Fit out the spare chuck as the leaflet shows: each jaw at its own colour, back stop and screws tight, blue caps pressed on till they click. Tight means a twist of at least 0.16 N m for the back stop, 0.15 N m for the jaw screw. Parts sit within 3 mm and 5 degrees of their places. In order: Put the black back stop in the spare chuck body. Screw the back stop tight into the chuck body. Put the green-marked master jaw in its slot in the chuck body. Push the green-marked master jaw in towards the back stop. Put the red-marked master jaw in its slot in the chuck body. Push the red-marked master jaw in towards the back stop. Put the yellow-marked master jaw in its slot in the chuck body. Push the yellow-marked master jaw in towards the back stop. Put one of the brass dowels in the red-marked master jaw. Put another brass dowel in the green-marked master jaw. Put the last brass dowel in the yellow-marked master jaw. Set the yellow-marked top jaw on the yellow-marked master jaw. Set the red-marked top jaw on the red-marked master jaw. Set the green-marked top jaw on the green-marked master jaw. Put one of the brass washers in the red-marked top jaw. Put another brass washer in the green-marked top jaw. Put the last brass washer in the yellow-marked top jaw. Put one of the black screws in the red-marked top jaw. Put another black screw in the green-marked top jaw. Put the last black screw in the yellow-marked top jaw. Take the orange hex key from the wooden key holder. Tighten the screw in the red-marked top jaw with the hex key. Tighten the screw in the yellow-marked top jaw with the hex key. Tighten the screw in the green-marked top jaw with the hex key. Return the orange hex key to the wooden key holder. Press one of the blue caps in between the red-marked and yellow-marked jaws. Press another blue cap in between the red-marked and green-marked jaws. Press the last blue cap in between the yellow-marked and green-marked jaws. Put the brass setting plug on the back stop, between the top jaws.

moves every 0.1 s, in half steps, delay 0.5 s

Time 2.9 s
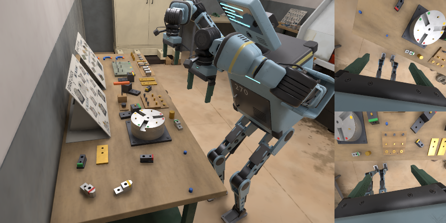C532 R512597534500600500452500588110e545542604 L537598441499600500452500588110e597564396

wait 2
R499500504
R496498511500502500500
R495496517500506502500
R494496523498508502500e513504518
R491496530498508502500e516506522
R490494534498510502500e517508525
R489494541498510502500e517512529
R490496544496512503500e520516533
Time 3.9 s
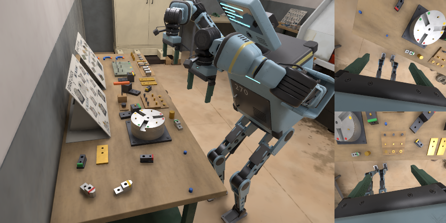C532 R511597536500600500453500588110e545542605 L537598441499600500452500588110e597564396

R490498548496514503500e523520537
R493500552496514501500e523524537
R493504554496514501500e523528537
R495508554496514499500e521534539
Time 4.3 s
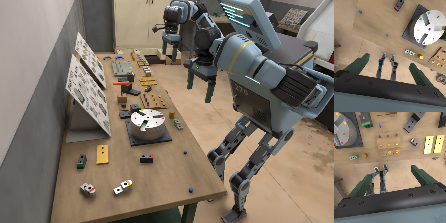C532 R509596542498600499460501591110e548544609 L537598441499600500452500588110e597564396

R497510551496512499500e519538537
R496514547494512499500e516542536
R498520545493512497500e514548534
R501524538493510495500e509550531
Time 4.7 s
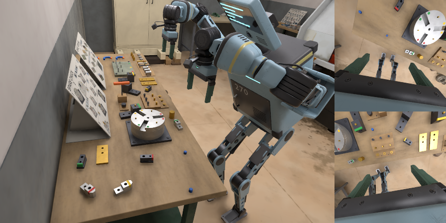C532 R508596553497600495469503595110e553548617 L537598441499600500452500588110e597564396

R502528532493508495500
R500530524493506495500e502554522
R501534518493502495500e495558515
R500534510495500495500e490558512
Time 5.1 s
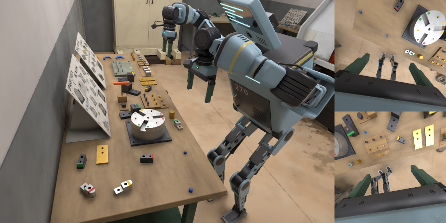C532 R507598564497600491478508597110e557557626 L537598441499600500452500588110e597564396

R500532500495498495500e483556505
R499532492495496495500e478554500
R498530486497494494500e473552495
R498528480499492496500e468548489
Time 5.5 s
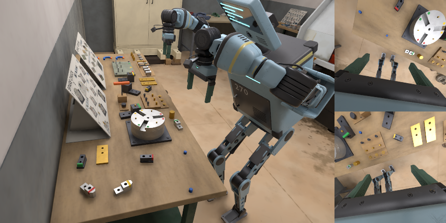C532 R507604571500599485484515598110e559568632 L537598441499600500452500588110e597564396

R497526474499490496500e467542486
R497520470500490498500
R496516468502488500500
R496512466504488501500e461524474 Le500500502
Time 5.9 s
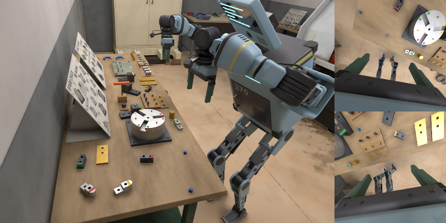C532 R507611571504598481482520596110e556581633 L537598441499600500452500588110e597564396

R496508464506488501500e461516474
R495502462507486503500e461508472
R496502464507486505500e465504472
R495500470507488505500e469500473
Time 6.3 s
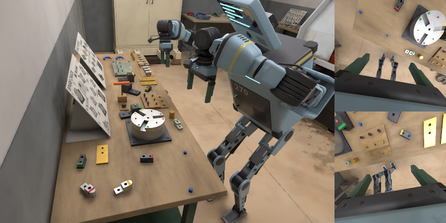C532 R506616565508598481476520595110e549590631 L537598441499600500452500588110e597564396

R495496472507490505500e471494475
R495494474507490507500e473494472
R496494478509490506500e475494476
R497494480509492505500e480490481
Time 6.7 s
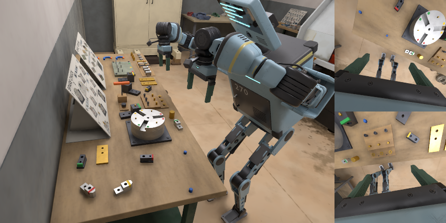C532 R505618558508599486467516593110e540594625 L537598441499600500452500588110e597564396

R497492482507494505500e482488481
R498492486505494505500e487490486
R498494490505494503500e490492488
R499494492505496503500
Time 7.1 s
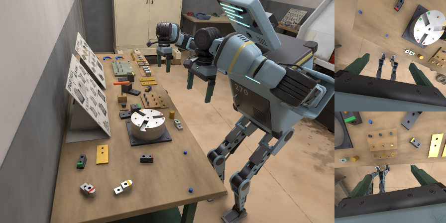C532 R504617552505600493459509591110e534593619 L537598441499600500452500588110e597564396

R499498494
R499500496502500502500
hold
hold
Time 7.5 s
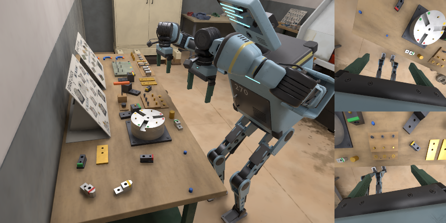C532 R503616549502600498454503589110e530591615 L537598441499600500452500588110e597564396

hold
B502499499
B510497495
B522494490
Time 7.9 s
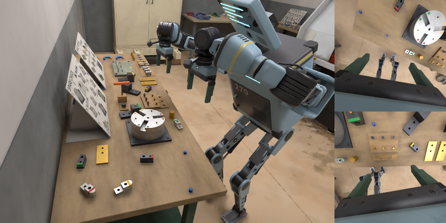C532 R503615547500600500453500588110e529590613 L537598441499600500452500588110e597564396

B534490484
B545486479
B553483475
B558482472
B560481470
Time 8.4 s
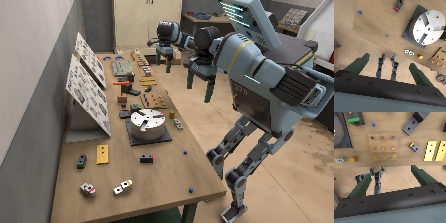C532 R502615548500600500453500588110e528590613 L536598441499600500453500588110e595564396

B561481470
B559481472
B554483474
B547485477
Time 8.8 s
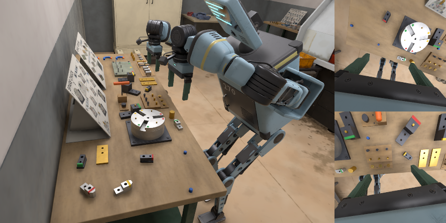C532 R486615552500600500459500591110e515590616 L513598444499600500458500591110e569564395

B538488481
B527492487
B515496493
hold
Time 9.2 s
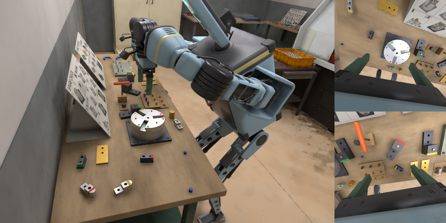C532 R462615561500600500467500594110e498590622 L480598450499600500466500594110e532564397

hold
hold
hold
hold
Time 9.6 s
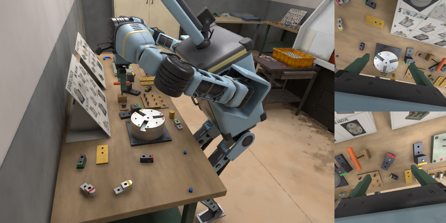C532 R447615568500600500472500596110e487590626 L458598457500600500471500596110e508564400

hold
hold
R503506481500482500460 L513504483e515494481
R503512459500460500460 L524512463e532486462
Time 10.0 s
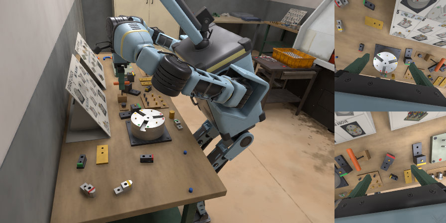C532 R447615568500600500473500596110e486590627 L458598457499600500472500596110e507564400

R504518432500436500460 L538518440e545496441
R507522415500420500460 L550522426e552512428
R508526407500410500467e448496446 L557524419e559522423
R507528403500406500500e449496440 L558524417e564524428
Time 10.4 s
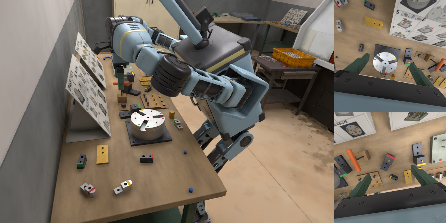C532 R447615568500600500473500596110e486590627 L458598457499600500472500596110e507564400

R509528403500404500500e450494434 L558524417e571526431
R509530403500404500500e451492431 L558526417e574526436
R508534405500408500500e455504427 L558526417500500498500
R507544411500414500500e461514430 L558526417
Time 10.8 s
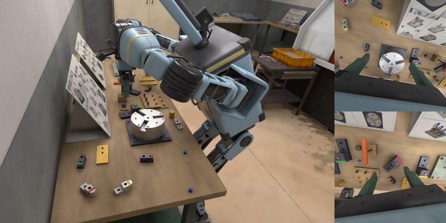C532 R448619555500600500435500576066e479591620 L465602445499600500472500596110e515563388

R507562426500426500500 L556524417
R506574440498440500500 L556524417
R504588463500462500500 L558526417
R501584482498482500500 L558524417
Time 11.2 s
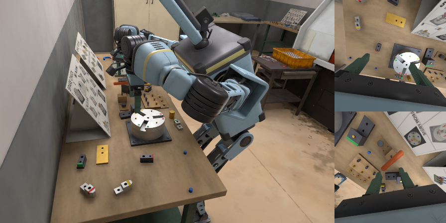C532 R449624537500600500403500523047e468590606 L476606430499600500472500596110e531569373

R501570496498494500500 L558526417
R500550500 L559524419
R500526500 L555524421
R500508500500500500500 L552522424
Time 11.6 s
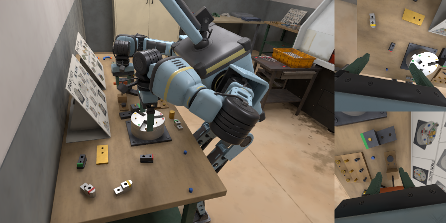C532 R451638518500600501408501460047e461595593 L490613409499600500472500596110e549576362

L540518440
L529512458500500498500
L515506479
hold
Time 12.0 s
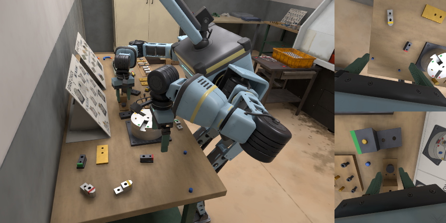C532 R451652515500600500412500452047e461603591 L501618393499600500472500596110e569584357

hold
R500516502
R499530504
R499532504
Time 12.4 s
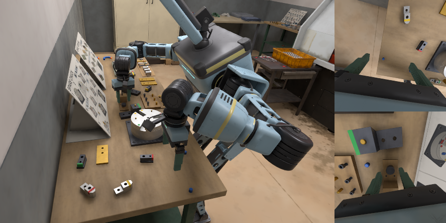C532 R451654515500600500412500452047e461604591 L511622378500600500472500596110e583589357

R500526502
R500514500
hold
hold
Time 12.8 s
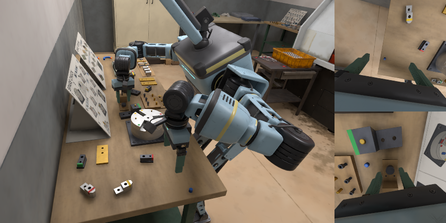C532 R451655515500600500412500452047e461604591 L512622377500600500472500596110e584589357

R500500500500500500460
R500500500500500500460
R500500500500500500460
R502500500500500500468
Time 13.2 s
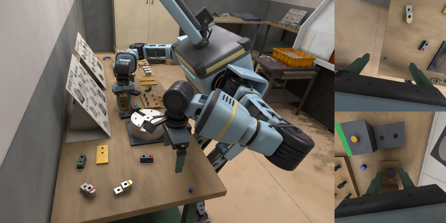C532 R451660516500600500412500452047e462607592 L512622377500600500472500596110e583589357

hold
R500500500
hold
hold
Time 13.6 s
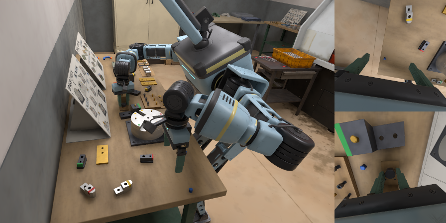C532 R451660516500600500412500452026e462607592 L512622377500600500472500596110e583589357

R500482500
R500462500e496476499
R500440498e494466499
R500432500e495468497
R500438500e495468497
R498454500e497476496
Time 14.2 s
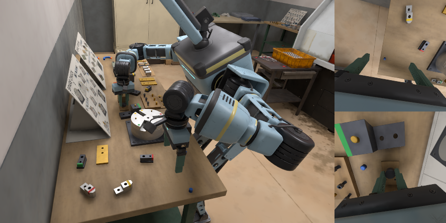C532 R451660516500600500412500452025e462607592 L512622377500600500472500596110e583589357

R500478500
hold
R500502500
hold
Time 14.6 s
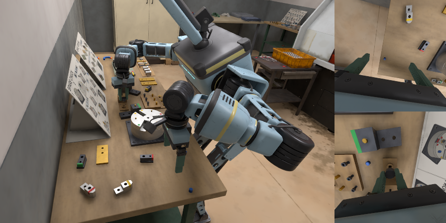C532 R451649516500600500412500452025e461601592 L512622377500600500472500596110e583589357

hold
B504502501
B508505501
L497502496 B509505501
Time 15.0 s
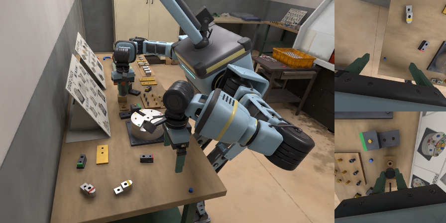C532 R451643516500600500412500452025e460598591 L512622377500600500472500596110e584589357

hold
hold
hold
hold
hold
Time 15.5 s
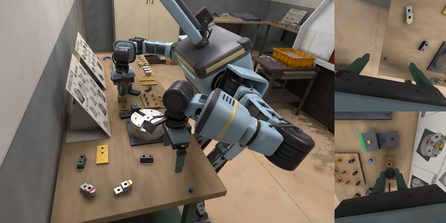C532 R450643515500600500412500452025e459598590 L511622376500600500472500596110e583589356

hold
hold
hold
R512494486500478500500
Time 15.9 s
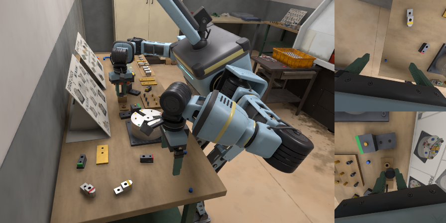C532 R448643514500600500412500452025e458598589 L510622375500600500472500596110e582589355

R523488470500452500500
R536484453500426500500
R547484443500408500500
R552484438500400500500e484490434
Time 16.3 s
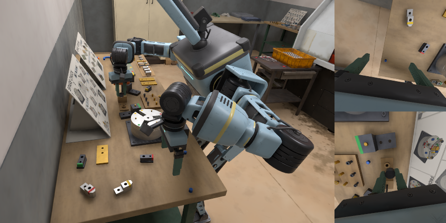C532 R448643513500600500412500452025e458598589 L510622374500600500472500596110e582589355

R552484436500398500500e486488431
R550484436500398500500e488490433
R550486438500396500500e492494430
R552484438498396500500e496492430
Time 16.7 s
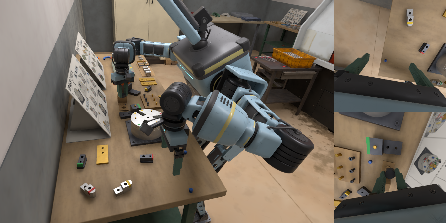C532 R453641508500600500432500427025e456598583 L510622374500600500472500596110e582589355

R552484436500396500500
R552484436500398500500
R552486436500398500500e507478424
R552488438498396500500e510462431
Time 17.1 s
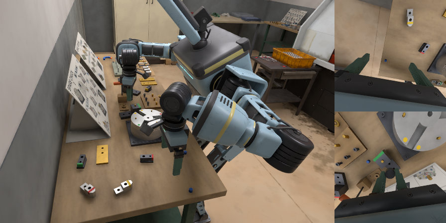C532 R462638496500600500492500400025e453596569 L510622374500600500472500596110e582589355

R550490440498398500500e514476430
R542504448500412500500e515500436
R533522458500432500500e512512453
R518528476500462500500
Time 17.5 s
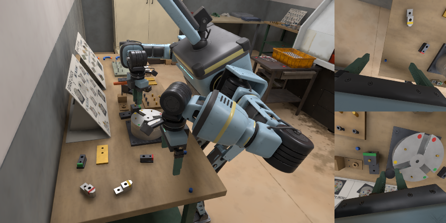C532 R475634480500600501571500430025e453594552 L510622374500600500472500596110e582589355

R507524493
R500514500
hold
hold
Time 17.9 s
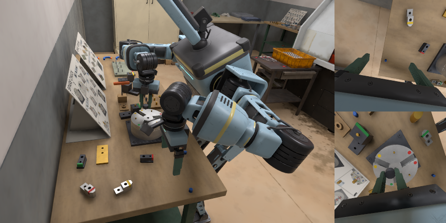C532 R485633468500600500600500495025e455590537 L510622374500600500472500596110e582589355

hold
hold
hold
hold
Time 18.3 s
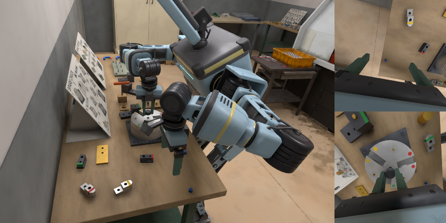C532 R487638464500600500599500512025e456592534 L510622374500600500472500596110e582589355

R500512502
R500524502
R502524502
R500514500
R500506500
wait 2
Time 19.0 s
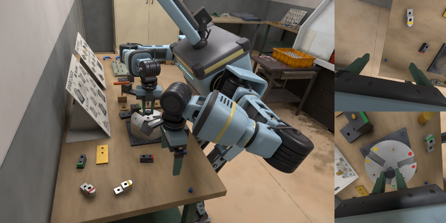C532 R487639465500600500599500511025e456593534 L510622374500600500472500596110e582589355

R500502502500498500500
R500500502500506500500
R500500502500548500500
R500500502500592500500
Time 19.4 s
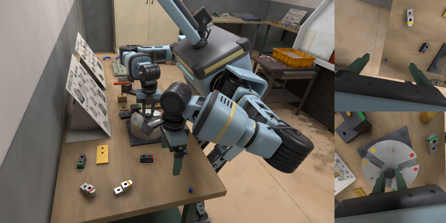C532 R487643465500600500599500511025e456595534 L510622374500600500472500596110e582589355

R498500502500614500500e500498500
R498500502500618498500
R498500502500618498500
R500500502500618500500e500496500
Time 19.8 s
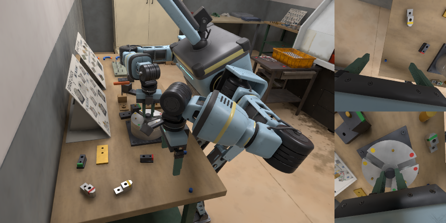C532 R487643465500600500600500506025e456595534 L510622374500600500472500596110e582589355

R500500502500618500500
R500500502500618498500
R500500502500618498500e500498500
R500500502500616500500
